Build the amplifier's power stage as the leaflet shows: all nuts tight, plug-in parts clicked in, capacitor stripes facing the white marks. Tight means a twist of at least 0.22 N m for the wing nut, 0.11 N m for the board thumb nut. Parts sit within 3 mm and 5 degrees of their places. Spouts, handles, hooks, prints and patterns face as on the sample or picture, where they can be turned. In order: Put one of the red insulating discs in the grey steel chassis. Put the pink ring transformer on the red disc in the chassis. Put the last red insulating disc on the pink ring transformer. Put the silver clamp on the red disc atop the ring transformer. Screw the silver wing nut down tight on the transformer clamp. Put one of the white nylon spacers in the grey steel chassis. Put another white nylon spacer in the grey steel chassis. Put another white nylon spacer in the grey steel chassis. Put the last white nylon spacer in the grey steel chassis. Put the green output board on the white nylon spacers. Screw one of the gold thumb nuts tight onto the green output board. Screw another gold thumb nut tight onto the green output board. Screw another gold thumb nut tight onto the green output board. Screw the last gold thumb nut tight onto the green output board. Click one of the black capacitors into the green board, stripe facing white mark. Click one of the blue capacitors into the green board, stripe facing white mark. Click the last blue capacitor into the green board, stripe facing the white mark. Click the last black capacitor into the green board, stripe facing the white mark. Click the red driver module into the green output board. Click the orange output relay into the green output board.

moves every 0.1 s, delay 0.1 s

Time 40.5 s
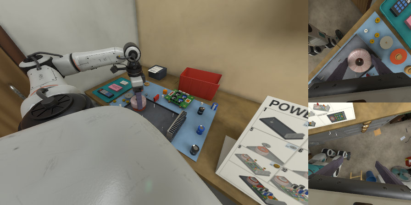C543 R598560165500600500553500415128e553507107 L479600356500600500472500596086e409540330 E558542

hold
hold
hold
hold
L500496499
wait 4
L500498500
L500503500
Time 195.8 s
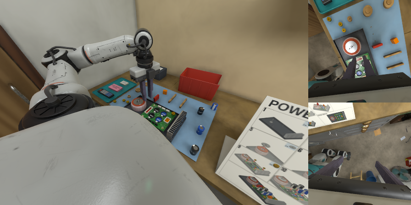C543 R598560166500600500553500415128e553507107 L490588353501600500574499567027e418538338 E558542

L455509521500485501500e472501474
L458519520500486501500e476502476
L462527517500488501500
L469529514501490500500
L481525509501494500500
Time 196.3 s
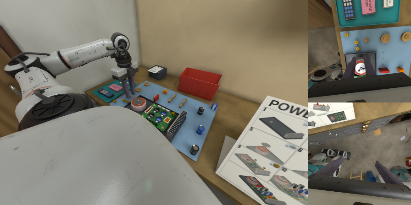C543 R598560166500600500553500415128e553507107 L466595364500600499553501585030e403539324 E558542

L492518504
L498510501
hold
hold
L500500500500499500500
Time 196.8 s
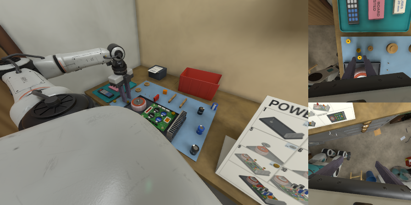C543 R598560166500600500553500415128e553507107 L460603367500600500549500587030e401538321 E558542

hold
hold
L500506500
L500512500500500501500
L500512500
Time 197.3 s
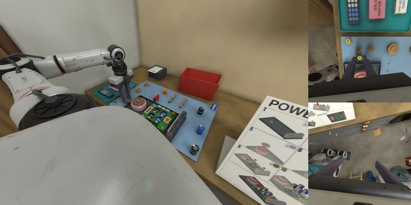C543 R598560166500600500553500415128e553507107 L460604367500600500548500588030e401538321 E558542

L501509500
L500506500
L500502500
hold
L500500500500500500470
L500500500
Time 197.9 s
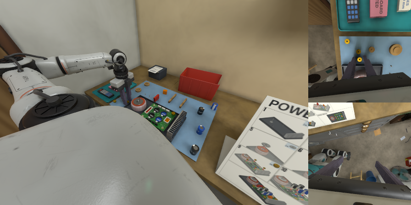C543 R598560166500600500553500415128e553507107 L460608367499600500548500588030e401538321 E558542

hold
hold
hold
hold
L500496500
L500491500e498505499
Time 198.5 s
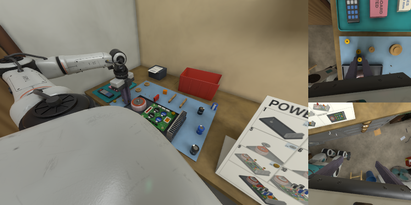C543 R598560166500600500553500415128e553507107 L460608367499600500548500588017e401538321 E558542

L500484500
L501478500500499500500
L506474498500495500500
L512473497500490500500
L517476496500485500500
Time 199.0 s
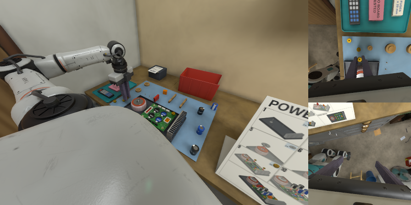C543 R598560166500600500553500415128e553507107 L461599366500600500545500589017e401539322 E558542

L519481495500482500500
L521485494500481500500
L521487494499481500500
L521489494499481500500
L520493494500480500500
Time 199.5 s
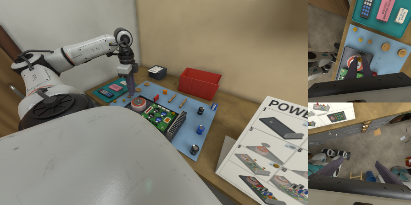C543 R598560166500600500553500415128e553508107 L472588363500600500514500599017e408538329 E558542

L520496495500480500500
L521499495500481500500
L521502494500481499500
L521503494500481499500
L520505494500481500500
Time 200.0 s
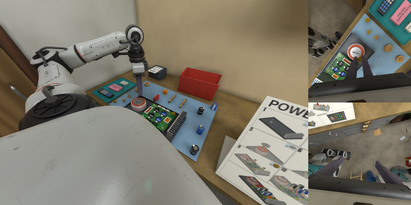C543 R598560166500600500553500415128e553507107 L482586361499600500480500598017e415537336 E558542

L521508494500481500500
L521510494500481499500
L520511495500481499500
L520511495500481500500
L520512495500482500500
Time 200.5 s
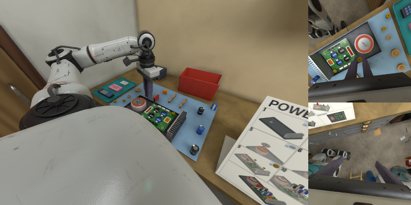C543 R598560166500600500553500415128e553507107 L493590357500600500447500585017e422538341 E558542

L515514496500486500500
L508515498500489500500
L503509499500478499500
L501503499500464499500
L500500500500457500500
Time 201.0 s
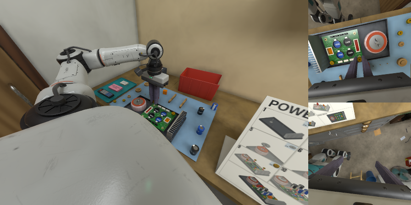C543 R598560166500600500553500415128e553507107 L501598355500600499419501559017e427539344 E558542

L500499500500456501500
L500499500500456500500
L500500500500456500500
L500500500500456500500
L500500500500456500500
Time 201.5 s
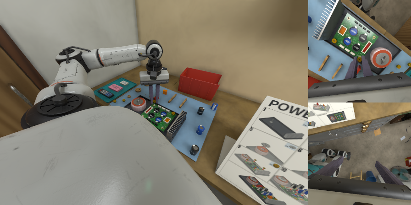C543 R598560166500600500553500415128e553508107 L501598355501600500402501481017e427539344 E558542

L500500500500456500500
L500500500500459500500
L500500500500475500500
hold
L500500500500499500500
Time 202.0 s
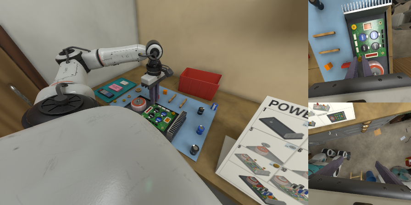C543 R598560166500600500553500415128e553508107 L501598355501600500437501422017e427539344 E558542

hold
hold
L500503500
L499506500499500501500
L499507500
L500508500500500500500
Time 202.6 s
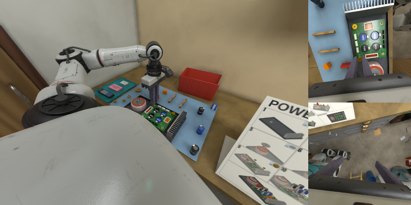C543 R598560166500600500553500415128e553508107 L501599355500600500440500420017e427539344 E558542

L500507500
L500506500
hold
L500501500
hold
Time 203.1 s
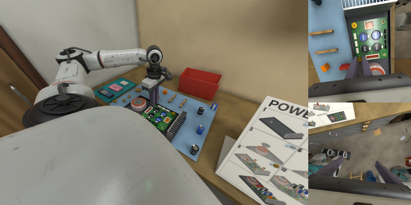C543 R598560166500600500553500415128e553507107 L501602355500600500440500420017e427539344 E558542

hold
L500501500500521500500
L500501500500543500500
L500501500500551500500
L500501500500552500500
L500501500500552500500
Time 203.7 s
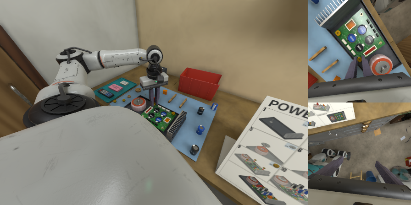C543 R598560166500600500553500415128e553508107 L501602355500600500409500460017e427539344 E558542

L500501500500551500500
L500501500500551500500
L500501500500552500500
L500501500500552500500
L500501500500551500500
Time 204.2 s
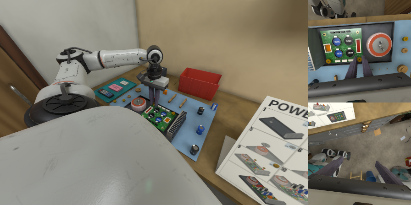C543 R598560166500600500553500415128e553508107 L501602355500600500416500554017e427539344 E558542

L500501500500551500500
L500501500500551500500
L500501500500551500500
L500501500500551500500
L500501500500552500500
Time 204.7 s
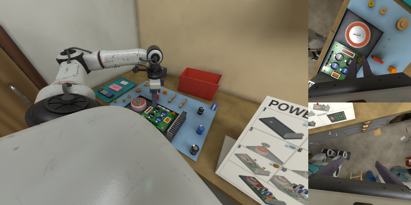C543 R598560166500600500553500415128e553508107 L501602355500600500497500600017e427539344 E558542

L500501500500552500500
L500501500500551500500
L500501500500551500500
L500501500500551500500
L500501500500551500500
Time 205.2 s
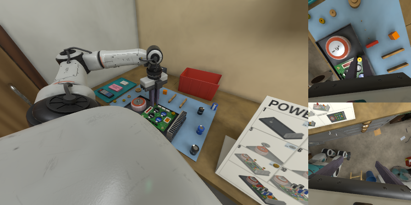C543 R598560166500600500553500415128e553508107 L501602355500600500586500550017e427539344 E558542

L500501500500552500500
L500501500500552500500
L500501500500551500500
L500501500500551500500
L500501500500551500500
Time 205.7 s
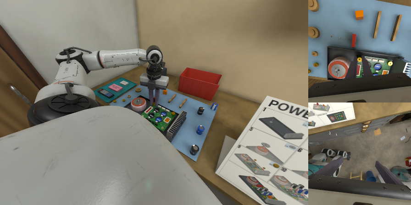C543 R598560166500600500553500415128e553508107 L501602355500600500590500456017e427539344 E558542

L500501500500550500500
L500501500500541500500
L500501500500530500500
L500501500500519500500
L500501500500511500500
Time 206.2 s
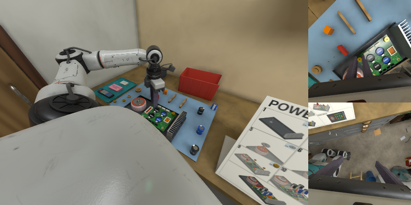C543 R598560166500600500553500415128e553508107 L501602355500600500536500407017e427539344 E558542

hold
L500501500500501500500
hold
hold
L500501500500499500510
L500501500500499500506
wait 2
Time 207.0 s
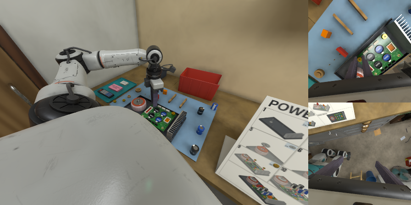C543 R598560166500600500553500415128e553508107 L501602355500600500529500404017e427539344 E558542

hold
hold
L500498500
L500495500
L501494500500488500500
L501497500500466500500
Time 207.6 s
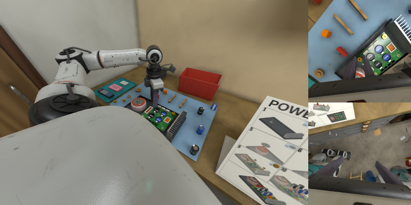C543 R598560166500600500553500415128e553507107 L501602355500600500530500405023e427539344 E558542

L500500500500450500500
L500500500500445500500
L500500500500445500500
L500500500500445500500
L500500500500445500500
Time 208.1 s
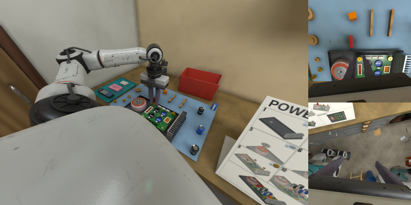C543 R598560166500600500553500415128e553507107 L501601355500600500587500452023e427539344 E558542

L500500500500445500500
L500500500500445500500
L500500500500445499500
L500500500500445499500
L500500500500445500500
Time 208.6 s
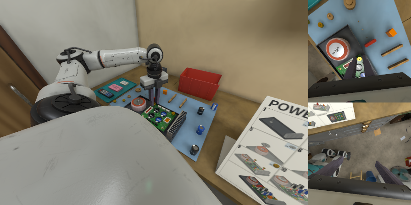C543 R598560166500600500553500415128e553507107 L501601355500600500580500560023e427539344 E558542

L500500500500445500500
L500500500500445500500
L500500500500445500500
L500500500500445500500
L500500500500445500500
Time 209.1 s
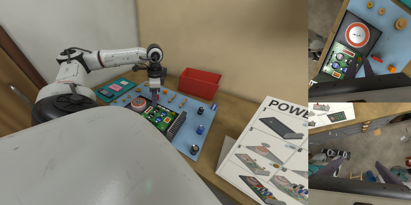C543 R598560166500600500553500415128e553508107 L501601355500600500488500599023e427539344 E558542

L500500500500445500500
L500500500500445500500
L500500500500445500500
L500500500500445500500
L500500500500445500500
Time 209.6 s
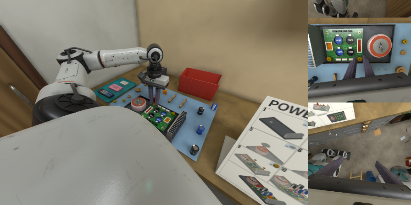C543 R598560166500600500553500415128e553507107 L501601355500600500408500539023e427539344 E558542

L500500500500445500500
L500500500500445500500
L500500500500445500500
L500500500500445500500
L500500500500445500500
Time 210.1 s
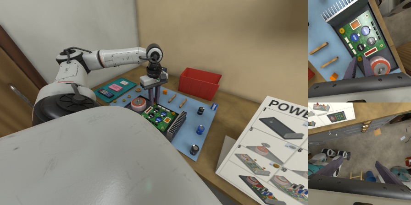C543 R598560166500600500553500415128e553507107 L501601355500600500420500440023e427539344 E558542

L500500500500445500500
L500500500500458500500
L500500500500480500500
hold
hold
